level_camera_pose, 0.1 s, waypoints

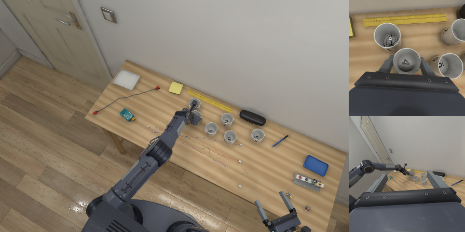R 333 1099 149, -35 7 93, 91 26 32, 110. L 72 1451 673, 35 84 42, 77 -1 -64, 68. Camera 1502, -3 91 42, 100 4 0
R583775287465507593591526532110 L518863418535584542577499436068

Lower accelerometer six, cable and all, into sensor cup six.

L518864418535584542577500436066
